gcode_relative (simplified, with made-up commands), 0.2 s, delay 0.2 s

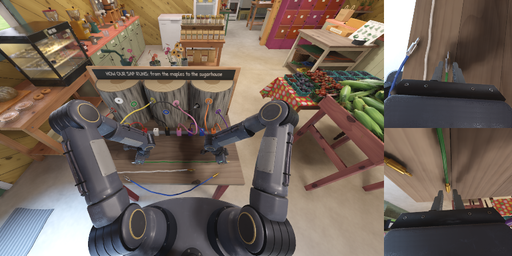R 411 -208 35, 0 -50 -87, 100 0 0, 23. L 407 337 35, -3 50 -87, 100 6 0, 23. Base. Head 0 50. Camera 51 0 773, 64 0 -77, 0 -100 0

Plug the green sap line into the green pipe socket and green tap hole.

T1 G91 G1 X0.1 Y0.0 Z-7.7
T2 G91 G1 X0.1 Y0.1 Z-7.4 A0.0 B-0.2 C-0.2 S22.9
